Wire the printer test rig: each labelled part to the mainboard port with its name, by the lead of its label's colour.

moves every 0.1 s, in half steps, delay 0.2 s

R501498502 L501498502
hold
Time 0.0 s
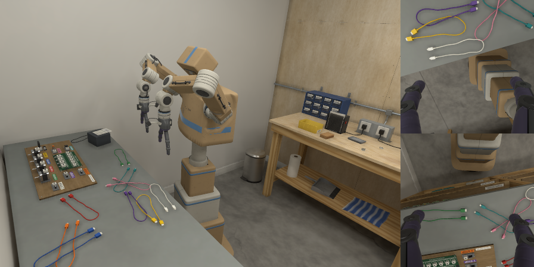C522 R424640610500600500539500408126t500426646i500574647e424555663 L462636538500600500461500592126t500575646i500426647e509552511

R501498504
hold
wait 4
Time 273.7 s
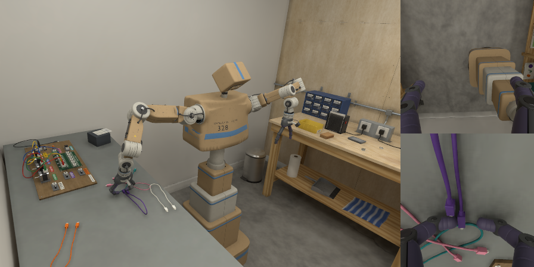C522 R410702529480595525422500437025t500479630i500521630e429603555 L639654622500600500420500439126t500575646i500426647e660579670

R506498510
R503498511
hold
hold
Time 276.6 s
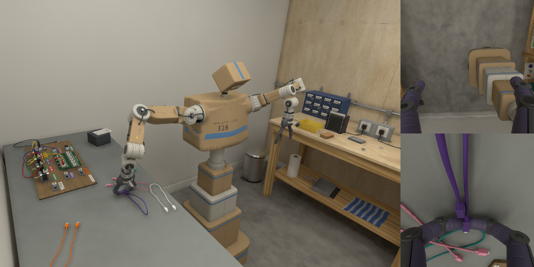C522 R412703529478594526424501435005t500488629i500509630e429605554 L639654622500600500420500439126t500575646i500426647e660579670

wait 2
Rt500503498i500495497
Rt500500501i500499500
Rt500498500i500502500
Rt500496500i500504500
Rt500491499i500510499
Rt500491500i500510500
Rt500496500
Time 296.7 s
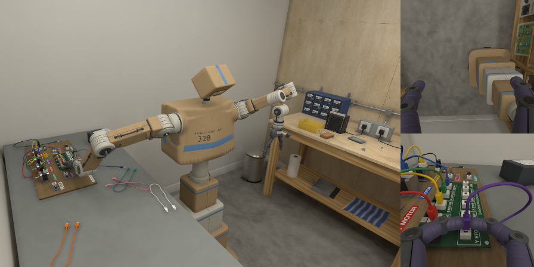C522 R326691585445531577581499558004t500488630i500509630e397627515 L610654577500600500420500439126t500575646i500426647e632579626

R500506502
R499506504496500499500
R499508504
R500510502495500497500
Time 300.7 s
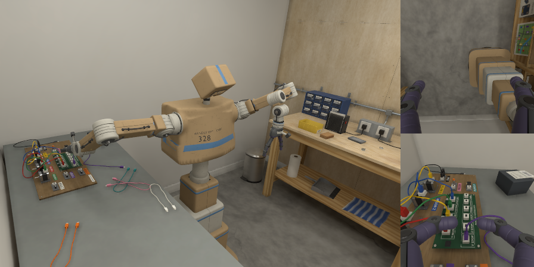C522 R329667579446540574581500559025t500479630i500521630e406606503 L610654577500600500420500439126t500575646i500426647e632579626

hold
R501498504
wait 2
R501498504
hold
R501498504
R501498504498498500500
hold
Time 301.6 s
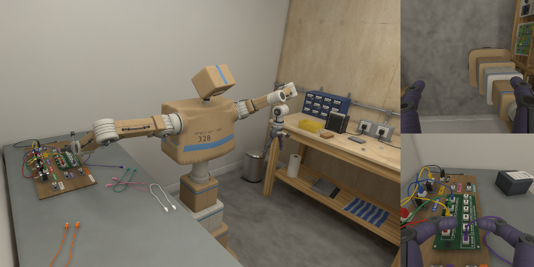C522 R329667579446540574581499559025t500479630i500521630e406606503 L610654577500600500420500439126t500575646i500426647e632579626

B501501497
B502503488
B505506474
B507509460
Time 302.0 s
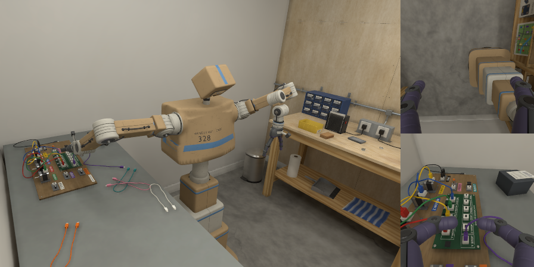C522 R329668580446540574581500559025t500479630i500521630e405606504 L610654577500600500420500440126t500575646i500426647e633579624

R501496502 B510512449
B512514439
B513516431
B514517425
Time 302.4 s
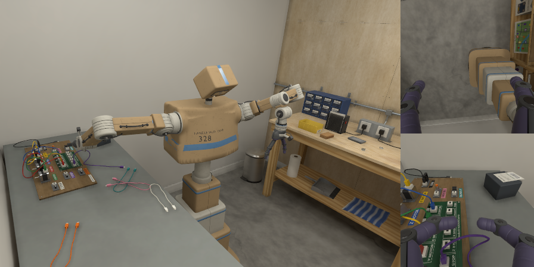C522 R334667602456540580588500548025t500479630i500521630e399606520 L612654564500600500413500450126t500575646i500426647e641579606

B515518423
B515518421
B515518423
B514516430
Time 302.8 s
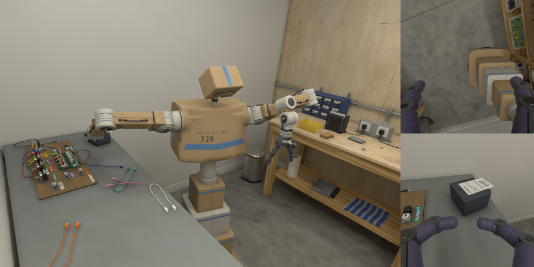C522 R348667640474540588596500528025t500479630i500521630e394606546 L611654542500600500405500470126t500575646i500426647e649579576

B512515438
B510513446
B508510458
B505506472
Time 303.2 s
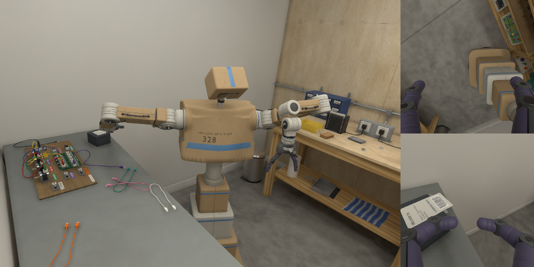C522 R367667670492540591600500509025t500479630i500521630e394606568 L606654523500600500401500490126t500575646i500426647e650579550

B503503485
hold
hold
hold
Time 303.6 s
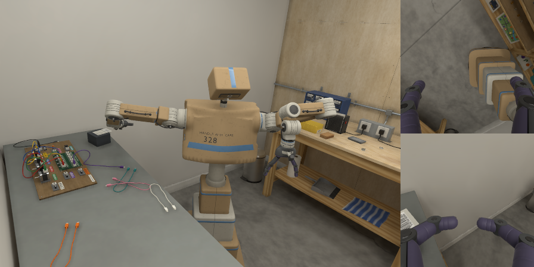C522 R376667680498540591600500502025t500479630i500521630e394606574 L604654516500600500400500497126t500575646i500426647e649579543

hold
R502500492496500499500
R499502479491500496500
R496506458484498490500
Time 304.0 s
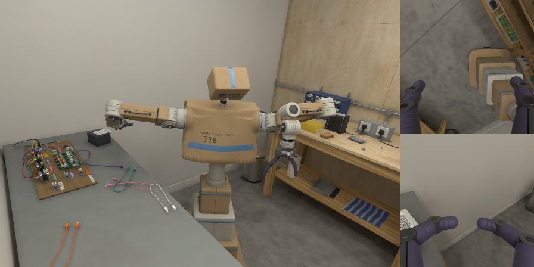C522 R376667680498541591600500502025t500479630i500521630e394606573 L604654516500600500400500497126t500575646i500426647e650579543

R493512438475496484500
R493516420468494478500
R494516410463492474500
R495516404460488471500
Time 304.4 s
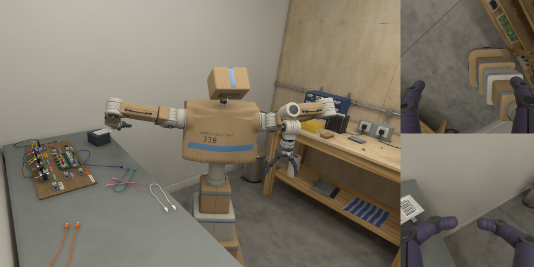C522 R374670669501552585600491505025t500479630i500521630e397599568 L604654516500600500400500497126t500575646i500426647e649579543

R499518405458486469500
R503518412459482467500
R504516417459478465500
R509514422459474465500
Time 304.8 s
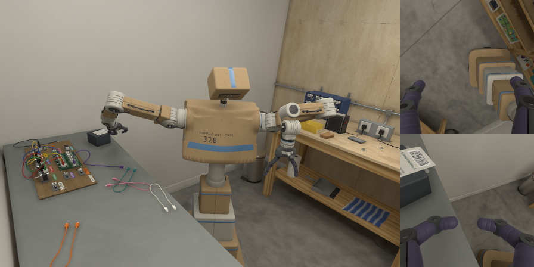C522 R374675649507573568595474519025t500479630i500521630e400590565 L604654516500600500400500497126t500575646i500426647e649579543

R513514423459470467500
R516514426459468467500
R518514428461466468500
R520514435461464468500
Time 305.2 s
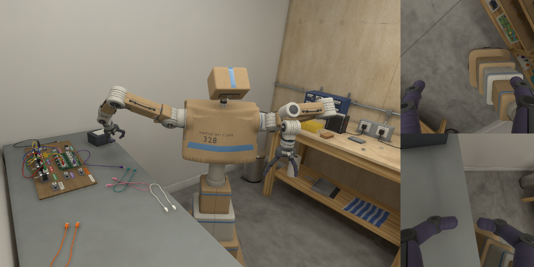C522 R376679631515587547580461546025t500479630i500521630e403585566 L604654516500600500400500497126t500575646i500426647e650579543

R523514434459462467500
R527514434458464469500
R528514435460464470500
R530516437460464471500
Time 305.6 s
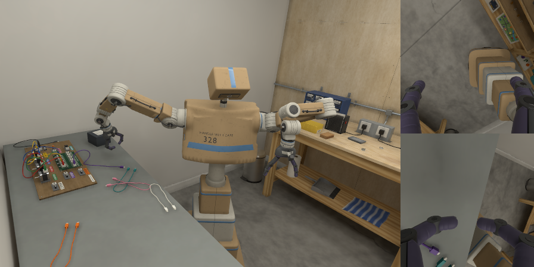C522 R380682616527592528554462575025t500479630i500521630e402583569 L604654516500600500400500497126t500575646i500426647e650579543

R534516436458464471500
R534516436458466471500
R536518439459468473500
R531524448464474479500
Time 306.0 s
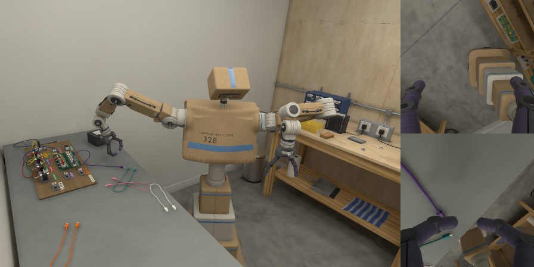C522 R387686602541591510525478594025t500479630i500521630e400585574 L604654516500600500400500497126t500575646i500426647e650579543

R524528461473482485500
R515528479484490490500
R508522492
R504512499498500500500
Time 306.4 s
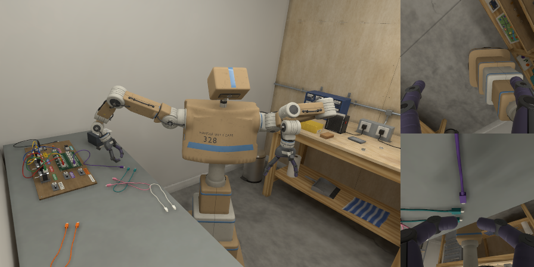C522 R392691591553585498506498600025t500479630i500521630e397591577 L604654516500600500400500497126t500575646i500426647e650579543

hold
hold
hold
hold
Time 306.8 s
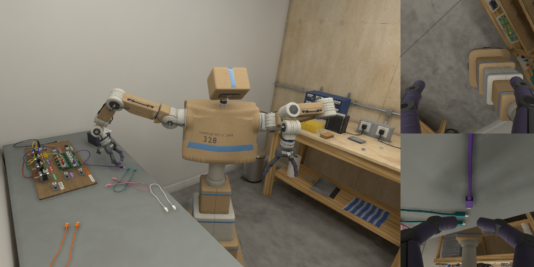C522 R393694591554584497505500600025t500479630i500521630e397593578 L604654516500600500400500497126t500575646i500426647e650579543

R500496502
hold
hold
R501496502
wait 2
R503520505498498500500
R502540507498496500500
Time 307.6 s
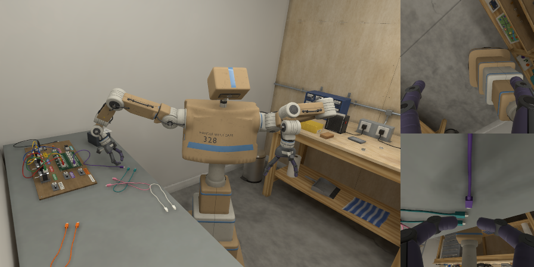C522 R393693591554584497505500600025t500479630i500521630e397592578 L604654516500600500400500497126t500575646i500426647e650579543

R501540504500496500500
R501526504
R501512502
R503504503
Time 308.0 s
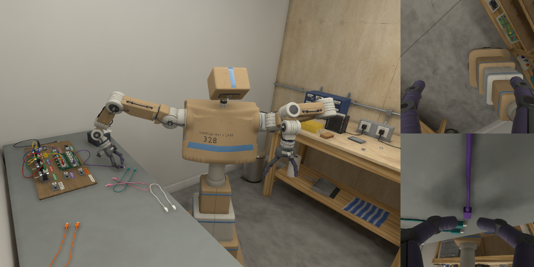C522 R393701591555584498503500600025t500479630i500521630e395598578 L604654516500600500400500497126t500575646i500426647e650579543

R501500502
hold
R502498500
hold
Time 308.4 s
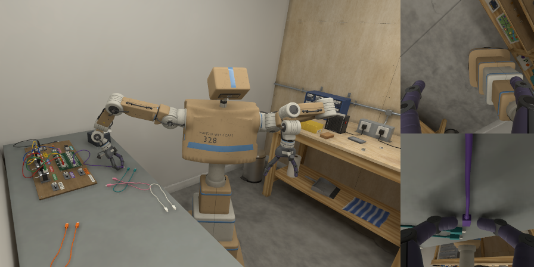C522 R393702591554584498503500600025t500479630i500521630e395599579 L604654516500600500400500497126t500575646i500426647e650579543

hold
Rt500505500i500495500
hold
Ri500495500
Rt500503500i500495500
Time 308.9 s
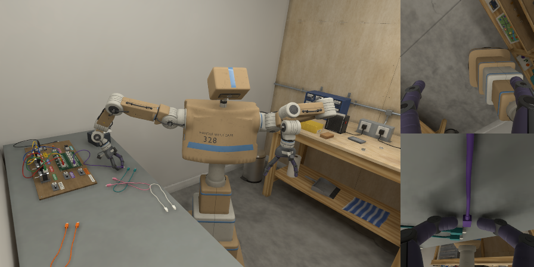C522 R393702591554584498503500600021t500481630i500519630e395599578 L604654516500600500400500497126t500575646i500426647e650579543

Ri500495500
Rt500503500i500495500
Rt500503500i500495500
Rt500499500i500499500
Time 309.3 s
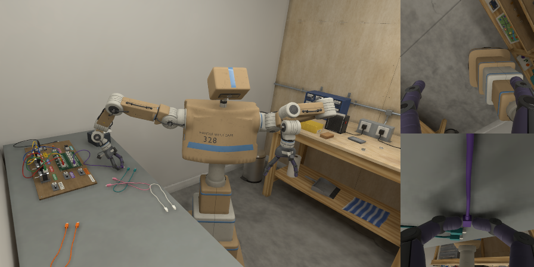C522 R393702591554584498503500600011t500485630i500513630e395599578 L604654516500600500400500497126t500575646i500426647e650579543

Rt500505497i500491495
Rt500511492i500482487
Rt500516489i500477482
Ri500478483
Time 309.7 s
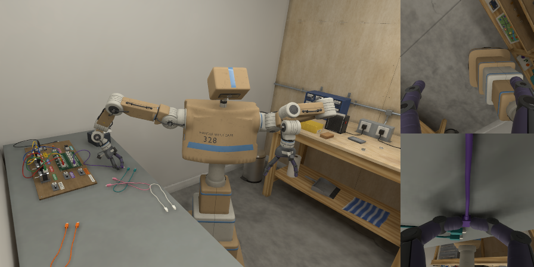C522 R393702591554584498503500600007t500487629i500510630e395599578 L604654516500600500400500497126t500575646i500426647e650579543

Rt500516490i500476483
hold
hold
R501486502
R500472502
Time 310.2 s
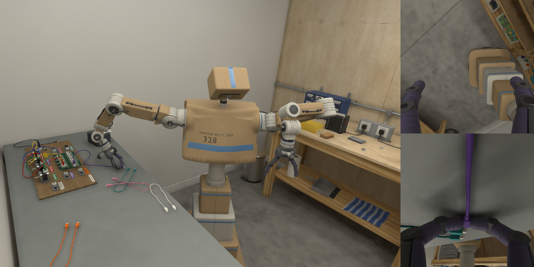C522 R393702591554584498503500600006t500487629i500511630e395599578 L604654516500600500400500497126t500575646i500426647e650579543

R494452499495496503500
R485432494492492506500
R467418486486484513500
R451408482481476520500
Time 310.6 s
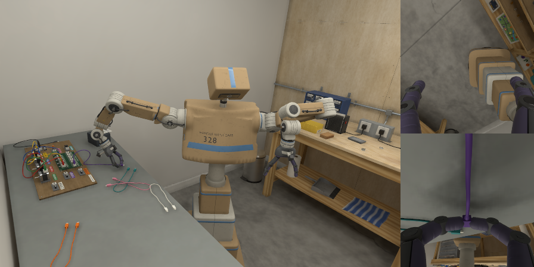C522 R392696591553585498501502600006t500488629i500511630e397592577 L604654516500600500400500497126t500575646i500426647e650579543

R442402477475470525500
R440402475473468526500
R440400475474466529500
R444398476474464529500
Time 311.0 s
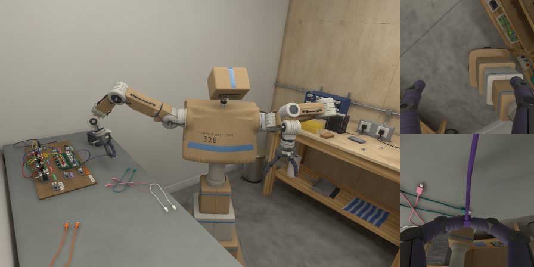C522 R381677586540591494482515597006t500488629i500511630e403579578 L604654516500600500400500497126t500575646i500426647e650579543

R448394477476462531500
R452396478476462531500
R449406475477466534500
R442420475479472536500
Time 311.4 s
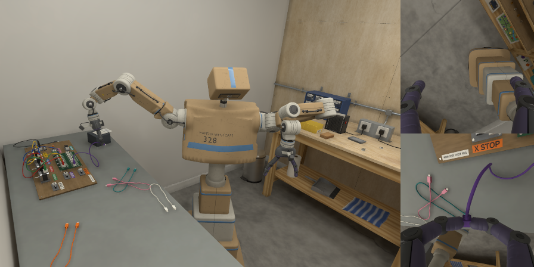C522 R368655580522596485452524585006t500488629i500511630e410569583 L604654516500600500400500497126t500575646i500426647e650579543

R427442470480480538500
R414462464480488540500
R408474463479494542500
R404472462481498545500
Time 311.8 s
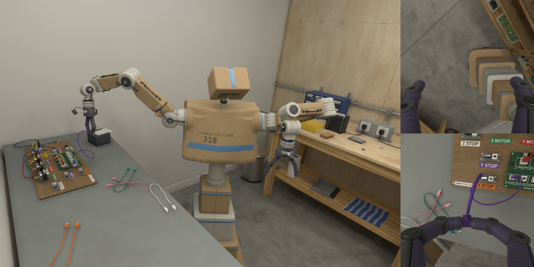C522 R354641574501596474432520570006t500488629i500511630e411567588 L604654516500600500400500497126t500575646i500426647e649579543

R408466463481502545500
R409460461481506545500
R413456462481508545500
R413454462481508543500
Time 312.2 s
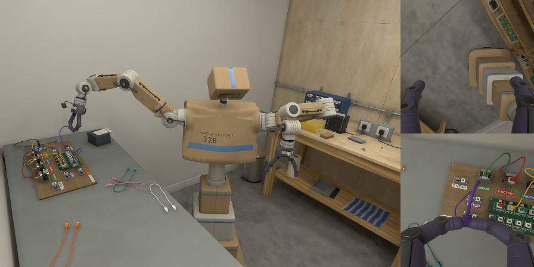C522 R333635565473588461427508568006t500488629i500511630e410569587 L604654516500600500400500497126t500575646i500426647e650579543

R418458465482508541500
R425468469480508538500
R445500480482508533500
R470536497484506523500
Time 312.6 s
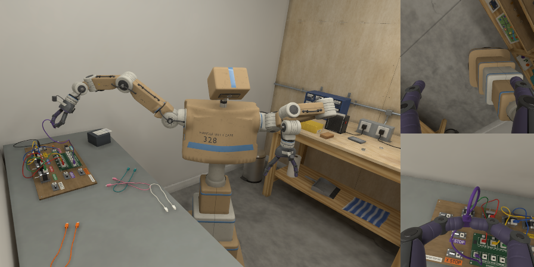C522 R315626556448571452430496571006t500488629i500511630e407572586 L604654516500600500400500497126t500575646i500426647e650579543

R498576510487504511500e483526487
R516602518489504503500e480532491
R526614519491506502500e481532495
R533616516493506502500
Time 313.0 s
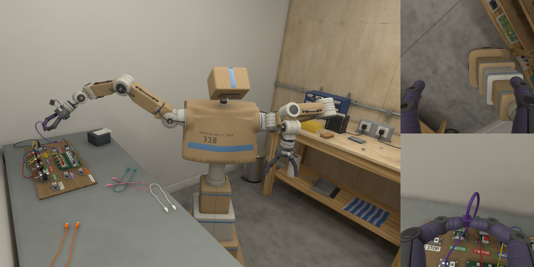C522 R309635555438558447433495574006t500488629i500511630e404577584 L604654516500600500400500497126t500575646i500426647e650579543

R540612514494508500500
R544612513494510499500
R543608511496510499500
R541602508498508501500
